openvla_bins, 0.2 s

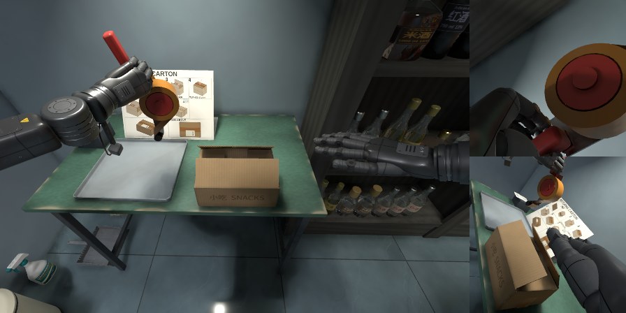R 248 50 434, -28 52 80, -75 -65 16, 28, tips 56 104 74, 27 141 101, 4 153 102, -18 144 97, -40 123 85. L -263 -211 538, -32 -62 72, -93 35 -11, 16, tips 15 -31 124, 19 -61 124, 4 -61 125, -12 -60 121, -27 -59 109. Base. Head 3 41. Camera 1364, 0 -72 -69

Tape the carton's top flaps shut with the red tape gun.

106 124 157 129 136 138 75 128 128 128 128 128 128 128 128 128 128 128 128 128 128 128 129 134 123 130 151 121 2 128 128 128 128 128 128 128 128 128 128 128 128 128 128 128 128 128 128 128 128
